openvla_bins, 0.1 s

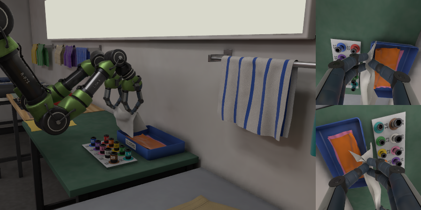R -111 23 1269, -1 98 22, -90 9 -43, 0, tips 0 -7 145, 12 5 147, -12 2 146. L -211 3 1423, 0 98 21, 84 -11 53, 0, tips 0 8 143, 12 -8 145, -12 -8 145. Base. Camera 487, 0 -98 -21

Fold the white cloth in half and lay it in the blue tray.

128 128 128 128 128 128 0 128 128 128 128 128 128 128 128 128 128 128 128 128 128 128 0 128 128 128 128 128 128 128 128 128 128 116 128
